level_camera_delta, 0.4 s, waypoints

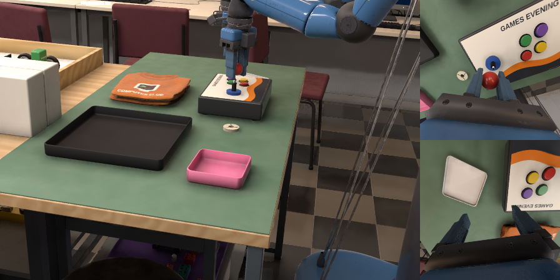R 79 402 1710, 0 100 0, -5 0 -100, 94. L 92 406 1458, 0 100 0, 72 0 69, 32. Base. Camera 528, 2 39 92, 100 -5 0

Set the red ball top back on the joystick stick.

R500500500 L502499507500500500468 B500500500
